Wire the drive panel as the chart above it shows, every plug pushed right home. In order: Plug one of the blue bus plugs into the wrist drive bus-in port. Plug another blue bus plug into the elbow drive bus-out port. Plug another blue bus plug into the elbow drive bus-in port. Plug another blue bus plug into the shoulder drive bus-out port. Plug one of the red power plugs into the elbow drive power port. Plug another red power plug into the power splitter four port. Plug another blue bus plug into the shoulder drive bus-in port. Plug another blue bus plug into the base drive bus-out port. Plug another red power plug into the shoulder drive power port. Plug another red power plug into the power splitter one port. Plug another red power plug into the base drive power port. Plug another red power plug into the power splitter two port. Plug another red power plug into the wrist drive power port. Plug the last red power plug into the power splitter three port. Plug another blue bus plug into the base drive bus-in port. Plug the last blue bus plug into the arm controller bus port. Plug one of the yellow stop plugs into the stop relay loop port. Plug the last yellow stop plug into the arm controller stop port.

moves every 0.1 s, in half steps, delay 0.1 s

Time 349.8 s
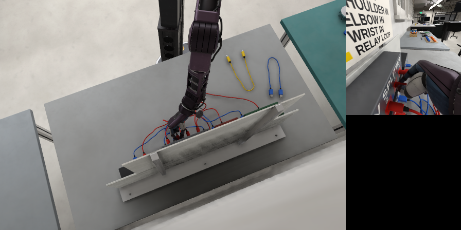C572 R505762313516575436402503479000t513532604i513550606m506538552r492536547l482535543e525667367

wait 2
Rt505515494i503483493
Rt500501500i500498500
Rt500498500i500502500
Rt500496500i499504500
Rt501491500i499508499m500500502r500500501l500500501
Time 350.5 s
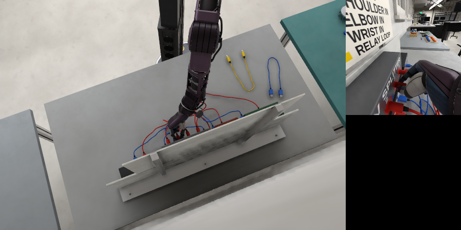C572 R505762313516575436402503479003t512529604i514552606m506538552r492536547l482535543e524667368

Rt501480500i499518498m500500503r500500503l500499503
Rt500484500i499514499m500500505r500499503
Ri500509500m500500505r500498505l500498505
Rt499497500i500501500m500500505r500499503l500500503
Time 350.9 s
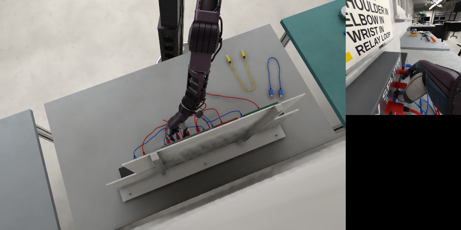C572 R505762313516575436402503479025t513515604i513566605m506538555r492535550l482534545e524667368

Rm500499504r499500503
R497492513i500499500m500499503r500500502l500500501
R490480534m500499503r500500502l500500501
R479466560
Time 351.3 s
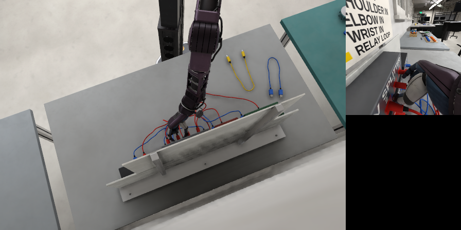C572 R505761314516575436402503479028t512511604i513567605m506537561r492534554l482534548e525664367

R470454583r500500501
R462446598r500500501l501499501
R461444603
R460446606
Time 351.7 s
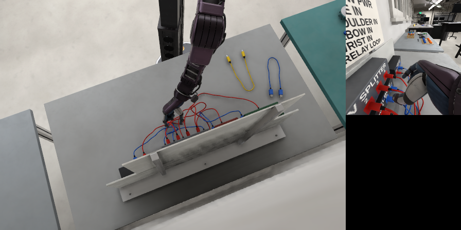C572 R500753328516575436402503479028t512511604i513567605m506537563r492534555l482534549e526656366

R461446608
R461448605
R465450599
R469458585498498501500
